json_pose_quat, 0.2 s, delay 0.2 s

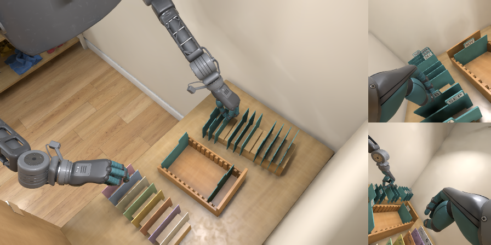R 332 -177 300, 36 35 -86, 61 61 50, 10, tips 15 34 124, 24 59 125, 6 59 126, -10 40 66. L 357 268 131, 5 0 -100, -99 -16 -5, 0, tips 15 -40 124, 23 -54 125, 6 -54 125, -10 -40 65. Base. Camera 693 -222 1063, -40 33 -86, 71 70 -7
{"right": {"position": [0.332, -0.177, 0.300], "rotation": [0.101, 0.371, 0.892, 0.239], "gripper": 0.010, "thumb": [0.015, 0.034, 0.124], "index": [0.024, 0.059, 0.125], "middle": [0.006, 0.059, 0.126], "ring": [-0.010, 0.040, 0.066]}, "left": {"position": [0.357, 0.268, 0.131], "rotation": [0.018, -0.761, 0.648, -0.020], "gripper": 0.000, "thumb": [0.015, -0.040, 0.124], "index": [0.023, -0.054, 0.125], "middle": [0.006, -0.054, 0.125], "ring": [-0.010, -0.040, 0.065]}, "base": [0.000, 0.000, 0.000]}

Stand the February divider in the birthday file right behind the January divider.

{"right": {"gripper": 0.009, "thumb": [0.015, 0.035, 0.124], "middle": [0.006, 0.058, 0.125], "ring": [-0.010, 0.040, 0.067]}, "left": {"position": [0.356, 0.265, 0.191], "thumb": [0.016, -0.052, 0.120], "index": [0.022, -0.049, 0.123], "middle": [0.005, -0.048, 0.122], "ring": [-0.010, -0.040, 0.061]}}
